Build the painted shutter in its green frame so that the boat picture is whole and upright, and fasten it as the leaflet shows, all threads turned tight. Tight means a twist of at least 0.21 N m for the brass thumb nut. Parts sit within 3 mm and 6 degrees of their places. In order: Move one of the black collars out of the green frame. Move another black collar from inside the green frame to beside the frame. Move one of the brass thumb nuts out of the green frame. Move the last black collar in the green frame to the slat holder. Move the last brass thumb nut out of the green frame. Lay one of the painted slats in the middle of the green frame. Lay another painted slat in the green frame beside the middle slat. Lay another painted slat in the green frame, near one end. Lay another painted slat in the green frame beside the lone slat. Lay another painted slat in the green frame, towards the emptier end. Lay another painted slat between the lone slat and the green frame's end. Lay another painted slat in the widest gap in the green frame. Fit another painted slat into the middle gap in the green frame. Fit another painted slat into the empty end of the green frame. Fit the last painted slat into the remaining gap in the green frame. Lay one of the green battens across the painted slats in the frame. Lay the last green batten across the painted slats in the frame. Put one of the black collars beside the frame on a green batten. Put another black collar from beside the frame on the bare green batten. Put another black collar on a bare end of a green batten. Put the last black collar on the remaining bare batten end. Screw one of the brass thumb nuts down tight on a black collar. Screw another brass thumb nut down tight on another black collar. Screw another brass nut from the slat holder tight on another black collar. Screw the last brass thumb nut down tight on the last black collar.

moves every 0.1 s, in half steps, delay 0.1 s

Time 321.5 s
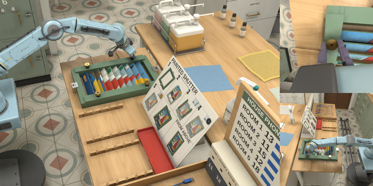C543 R491770624540589523552499414027e395705587

R504504501500538500500
R506504501500540500500
R506504499500540500500
R506504499500540500500
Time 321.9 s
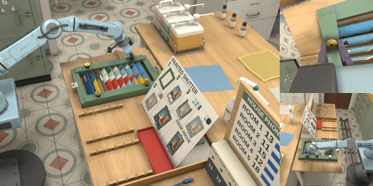C543 R492770624545589510524499403027e393711593

R506504499500536500500
R504500499500522500500
R502496500
hold
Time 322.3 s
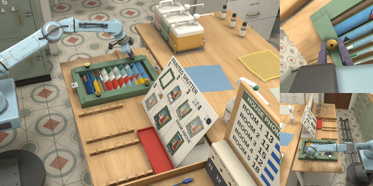C543 R493770624546589501503499400027e393715594

hold
R502496500500500500510
hold
hold
